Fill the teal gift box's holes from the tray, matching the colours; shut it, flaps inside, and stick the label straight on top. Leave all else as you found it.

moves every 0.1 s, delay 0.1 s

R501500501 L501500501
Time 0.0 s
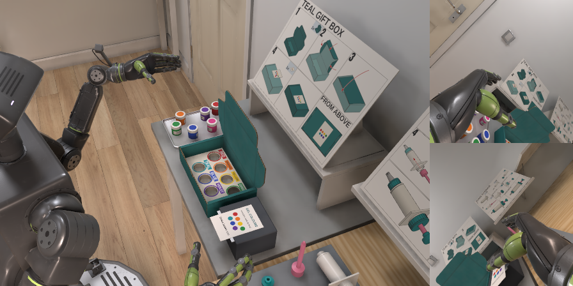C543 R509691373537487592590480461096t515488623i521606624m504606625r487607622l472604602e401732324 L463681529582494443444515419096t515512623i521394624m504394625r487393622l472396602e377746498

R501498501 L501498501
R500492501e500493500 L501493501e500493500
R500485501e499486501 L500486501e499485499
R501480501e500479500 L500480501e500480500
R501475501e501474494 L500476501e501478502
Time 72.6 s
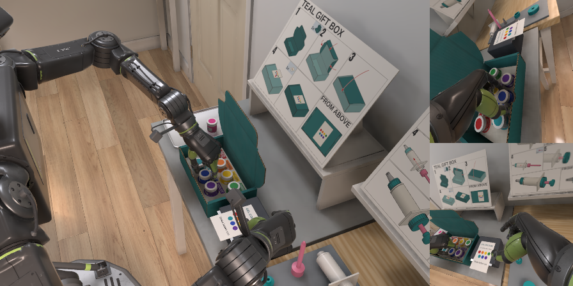C543 R530676385477567571595500531027t515518624i515576625m506544574r490540566l479539559e458668302 L496723458501600500416501554024t515480624i515426626m507455563r490458556l478458550e420660523

Rt500501500i500495500 Lt500501500m500501508r500501507l500501504
Rt500502500 Lm500500506r500501506l501501505
Rt501503499i501494499r500500499 Lm500500505l500501504
Rt502515497i502484496m500500497r500500497l500501498 Lr500500502l501501504
Rt500504499i500495499m501500500r500500499l500501500 L499497500r500500502l500500502
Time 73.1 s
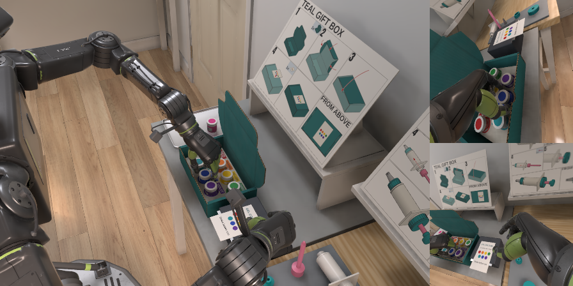C543 R530676385477567571595500531016t515524624i516568625m506544574r490540566l479539559e458668302 L496723458501600500416501554024t515480624i515426626m507457573r490460564l478461558e421660523

Rt501511498i501490498m500500498r500500498l500501499 L499484500r500500502
Rt499493502i498509502m500500502r500500501l500500502 L498469502499499499500l500500501e499483505
L497462509497498500500
L494464516494496502500
Rr500500501 L492474524490493503500
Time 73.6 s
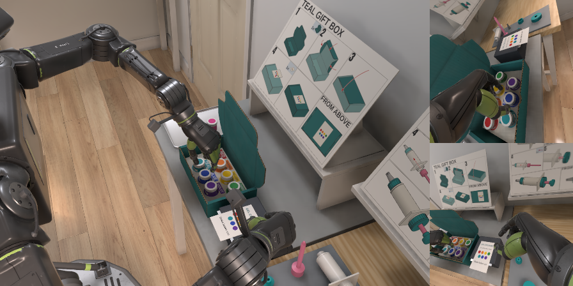C543 R530676385477567571595500531014t515526624i515567625m506544574r490540565l479539560e458668302 L495710460502600497414503552024t515480624i515426626m507457574r490460566l479461560e417653527

L490486531487491503500
L489492535485489503500
R499498503499501499500 L488492536485489503500
R499494514496501497500 L488492535485490503500e469502515
R500489528493500494500 L488493535485490504500
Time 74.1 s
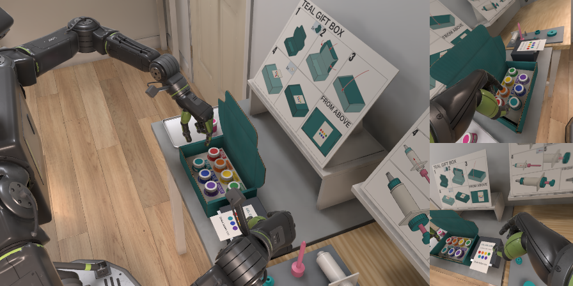C543 R530676386478568570595499530016t515525625i515569625m506544574r490540566l479539560e459668303 L490703476499596472406509533024t515480624i515426626m507457574r490460566l479461560e399655537

R500486542490500491500 L489493536485490504500
R500483550488500489500 L489493536485490503500
R500481552487501487500 L488493535485489503500
R499481552487501487500 L488493535485489504500
R499482552487501488500 L489493533485490504500
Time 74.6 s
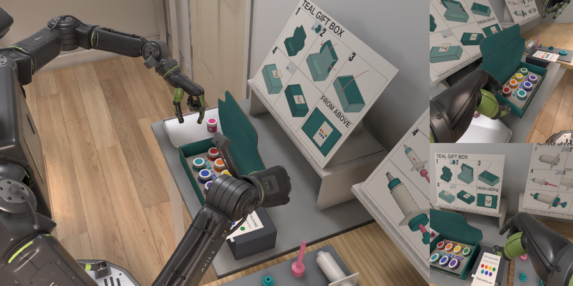C543 R530670407491582557594489531016t515525625i515569625m506544574r490540566l479539560e472670317 L484699493502585448401510513024t515480624i515426626m507457574r490460566l479461560e386657541

R499483551487501488500 L493493531485490503500
R497487551487501487500 L506495528486490503500
R495491552488501488500 L521496523486490503500
R493496552489500490500 L537497514487491503500e532508492
R492500549491500491500 L546498506490493503500e542506488
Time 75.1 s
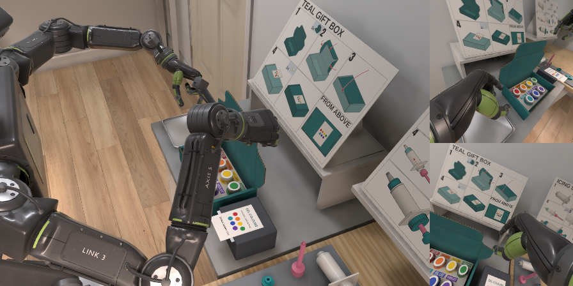C543 R530663435512593536591475534016t515525625i515569625m506544574r490540566l479539560e487665346 L486696509510568427401505491024t515480624i515426626m507457574r490460566l479461560e381661541

R492503539493501493500 L542498502493494502500
R492504527495501495500 L531499500495495501500
R494500514498500497500 L515498499
L504498498499499500500
hold
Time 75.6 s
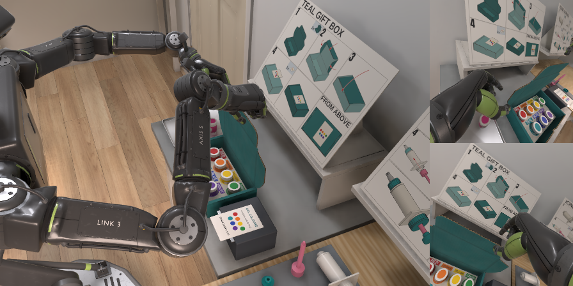C543 R526664454523594524588469537016t515525625i515569625m506544574r490540566l479539560e489662365 L504695511515557420402500482024t515480624i515426626m507457574r490460566l479461560e398664536

hold
hold
hold
R500500498
R500500497 L500499498
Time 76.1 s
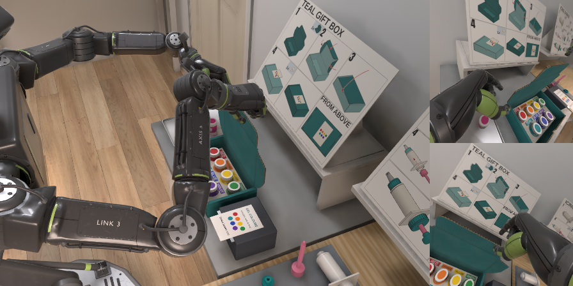C543 R526664454523594524588469537016t515525625i515569625m506544574r490540566l479539560e489662365 L505695511515557419402500481024t515480624i515426626m507457574r490460566l479461560e398664536

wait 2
L499498498
hold
R498505499501500498500t500507500i500496500
R496517501502499494500
R496523501504499491500i500496500
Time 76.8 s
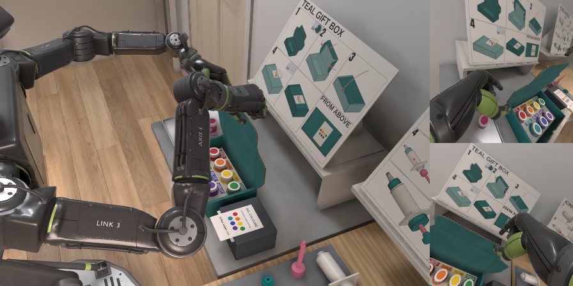C543 R526666454525593525587467537013t515528625i515567625m506544574r490540566l479539560e489665363 L505695511515557419402500481024t515480624i515426626m507457574r490460566l479461560e398664536

R496520499505500489500t500505500i500496500e494518486
R495513497505500488500t500505500i500496500e494516486
R493506496505500487500t500505500i501495500e493516487
R490502495505500487500t500505500i501495500
R488502494505500487500t500505500i501495500
